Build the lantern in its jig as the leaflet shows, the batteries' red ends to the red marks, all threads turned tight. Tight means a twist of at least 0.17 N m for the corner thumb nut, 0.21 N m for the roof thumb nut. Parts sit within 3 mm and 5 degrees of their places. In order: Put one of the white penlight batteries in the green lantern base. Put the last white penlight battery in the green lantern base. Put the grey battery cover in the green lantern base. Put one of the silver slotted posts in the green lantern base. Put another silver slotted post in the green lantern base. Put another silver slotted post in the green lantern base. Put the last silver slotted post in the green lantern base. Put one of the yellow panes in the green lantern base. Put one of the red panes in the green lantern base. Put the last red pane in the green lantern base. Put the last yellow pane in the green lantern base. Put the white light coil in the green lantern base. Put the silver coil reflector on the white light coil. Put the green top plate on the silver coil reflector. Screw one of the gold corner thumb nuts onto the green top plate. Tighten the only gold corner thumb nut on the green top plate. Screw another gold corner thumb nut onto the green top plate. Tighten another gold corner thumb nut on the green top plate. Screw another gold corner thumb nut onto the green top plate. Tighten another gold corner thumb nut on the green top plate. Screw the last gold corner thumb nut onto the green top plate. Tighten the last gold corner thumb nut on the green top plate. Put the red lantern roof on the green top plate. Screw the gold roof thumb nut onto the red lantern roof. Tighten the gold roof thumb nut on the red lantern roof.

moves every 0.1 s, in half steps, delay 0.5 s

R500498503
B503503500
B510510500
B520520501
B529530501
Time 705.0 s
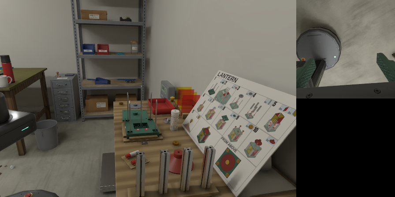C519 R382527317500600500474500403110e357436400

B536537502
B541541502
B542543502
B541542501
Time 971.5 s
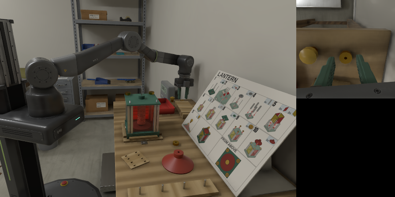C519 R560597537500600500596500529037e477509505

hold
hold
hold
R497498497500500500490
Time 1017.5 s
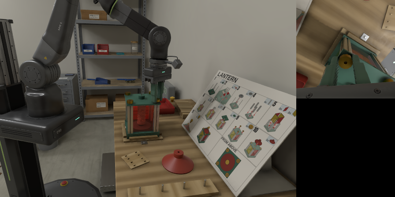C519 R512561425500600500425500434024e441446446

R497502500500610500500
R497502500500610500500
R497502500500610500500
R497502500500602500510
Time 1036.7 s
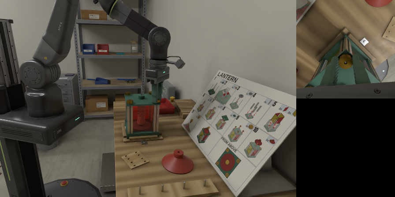C519 R512561425500600500442500419024e441446446

R499498501501610501500
R499498501501610501500
R497498500500610500500
R497500500500610500500
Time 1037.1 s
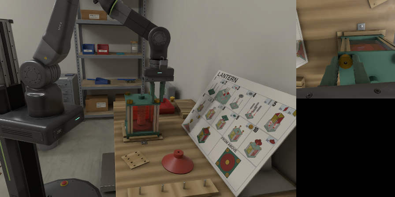C519 R512561425500600500401500488024e441446446

R497500500500602500510
R497500500500564500508
R497500500500522500500
hold
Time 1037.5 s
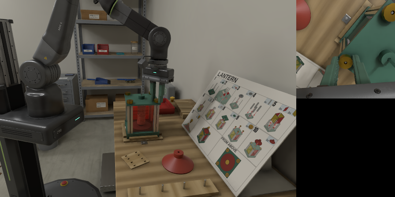C519 R512561425500600500432500574024e441446446

R499498501500500500500
R499498501
hold
hold
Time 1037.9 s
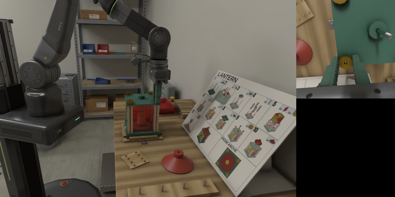C519 R512561425500600500484500599024e441446446

hold
R497498500500454500500
R497498500500406500500
R497498500500392500500
R497498500501392499500
R500500500501390499500
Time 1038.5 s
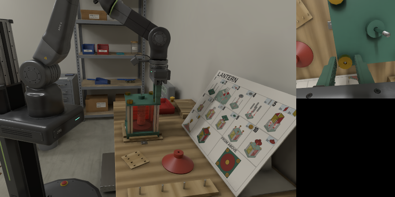C519 R512561425500600500486500599032e441446446

R499500499499390499500
R497498500499392499500
R496496501500392500500
R497498500500390500500
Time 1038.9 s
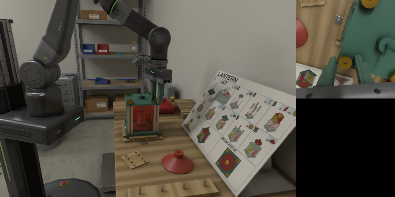C519 R512561425500600500428500570032e441446446

R500500500500390500500
R499500501500392500500
R497498500500392500500
R497498500500390500500
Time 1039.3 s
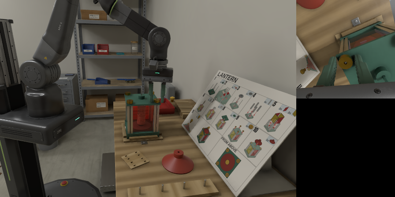C519 R512561425500600500400500504032e441446446

R497498500500390500500
R497500500500392500500
R499498499500392500500
R499498499500392500500
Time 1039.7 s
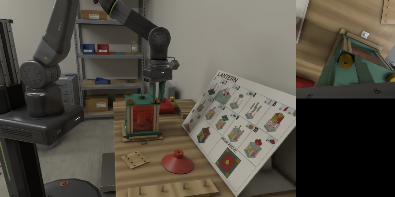C519 R512561425500600500430500429032e441446446

R499498501501390499500
R499498501501390499500
R497498500499392499500
R497500500499392499500
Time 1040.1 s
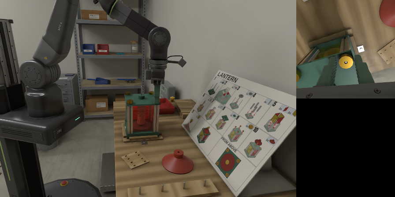C519 R512561425500600500505500400032e441446446

R497500500500390500500
R497498500500390500500
R497498500501392499468
R497498500501392499500
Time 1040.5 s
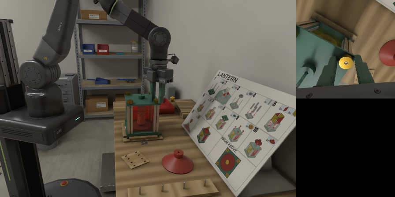C519 R512561425500600501577501437032e441446446

R499498499499398499500
R500498500499434499500
R500498500500480500500
R500498500500538500500
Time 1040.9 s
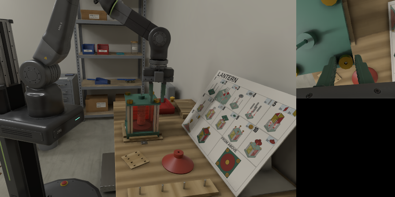C519 R512561425500600500599500514032e441446446

R500498500500584500500
R500498500500606500500
R499498501500610500500
R497498500500608500500
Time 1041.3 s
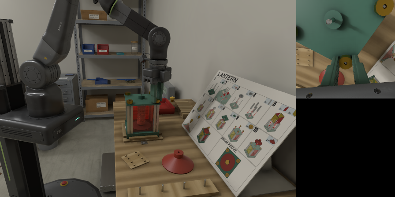C519 R512561425500600500567500574022e441446446

R497498500500608500500
R497498500500608500500
R497498500500608500500
R497498500500608500500
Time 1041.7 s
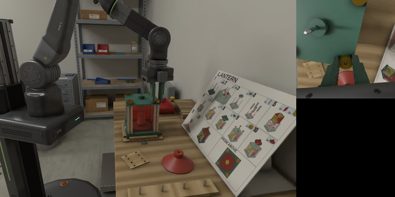C519 R512561425500600501595500533022e441446446

R497498500500606500500
R497498500501606501500
R496498501501608501500
R496498501501608501500
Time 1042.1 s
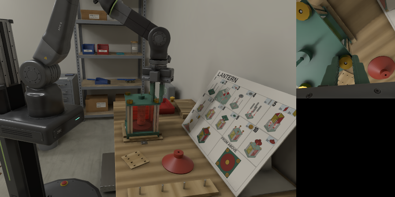C519 R512561425500600500588500453022e441446446

R496498501501608501500
R496498501501608501500
R496498501501608501500
R497498503501608501500
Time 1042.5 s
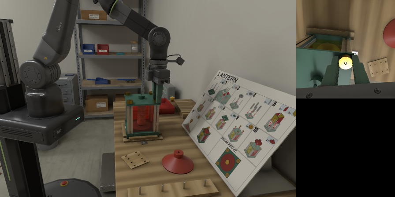C519 R512561425501600500526500403022e441446446

R497498503501608501500
R497498503501606501500
R497498503500606500500
R497498503500608500500
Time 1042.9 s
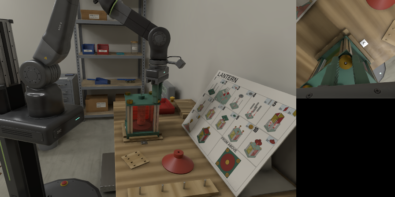C519 R512561425501600500447500415022e441446446

R497498503501602499500
R497498503501564499500
hold
hold
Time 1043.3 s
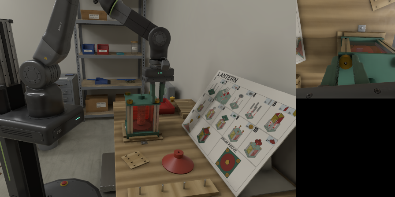C519 R512561425500600500402500481022e441446446

R499498501501502501500
hold
hold
hold
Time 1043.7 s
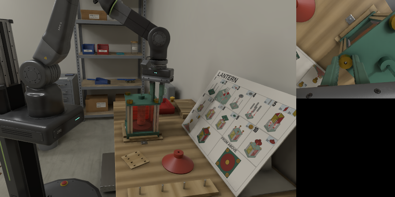C519 R512562425501600500411500546023e441446446

hold
R499498501500544500500
R499498501500580500500
R497498500500560500500
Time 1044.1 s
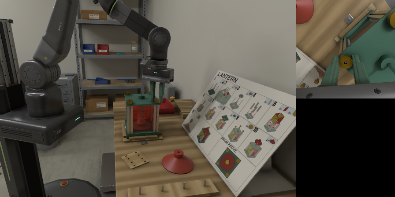C519 R512561425500600500412500547023e441446446

R497500500500522500500
hold
hold
R497500500500544500500
R497500500500580500500
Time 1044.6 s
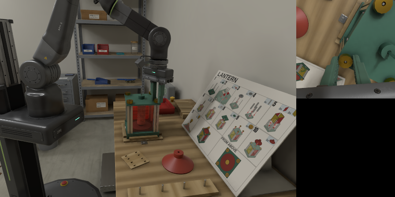C519 R512561425500600500433500574024e441446446

R496498501500558500500
R496498501500520500500
hold
hold
